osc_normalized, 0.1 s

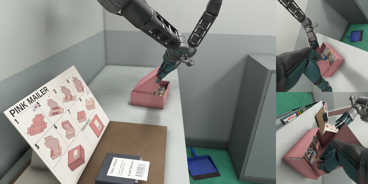R 11 -227 926, 64 30 -70, -34 93 9, 0, tips 15 32 124, 21 45 123, 5 46 125, -12 64 121. L -137 2 1004, 44 24 -87, -39 92 6, 96, tips 15 9 124, 21 -103 125, 4 -105 125, -13 -104 122. Base. Camera -695 817 1358, 60 -69 -40, -75 -66 1

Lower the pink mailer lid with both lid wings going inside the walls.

[0.000, 0.000, 0.000, 0.000, 0.000, 0.000, 1.00, 0.000, 0.000, 0.000, 0.000, 0.000, 0.000, 0.000, 0.000, 0.000, 0.000, 0.000, 0.000, 0.008, 0.021, 0.059, -0.019, 0.104, -0.028, -1.00, 0.000, 0.000, 0.000, 0.000, 0.000, 0.000, 0.000, 0.000, 0.000, 0.000, 0.000, 0.000, 0.000, 0.000, 0.000]
